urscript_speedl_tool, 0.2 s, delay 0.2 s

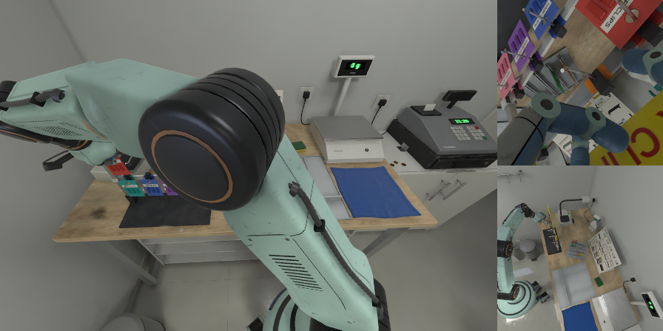R -373 357 394, -10 84 54, -14 -54 83, 66, tips 0 28 103, 41 23 146, -42 24 147. Base. Camera 678, 0 71 71, 100 0 0

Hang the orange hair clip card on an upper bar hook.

speedl(in_tool([-0.225, -0.058, -0.039, 0.03, 0.21, -0.25]), a=5)
rq_move(135)
set_thumb([0.000, 0.000, 0.000])
set_index([0.000, 0.000, 0.000])
set_middle([0.000, 0.000, 0.000])
set_base([0.000, 0.000, 0.00])
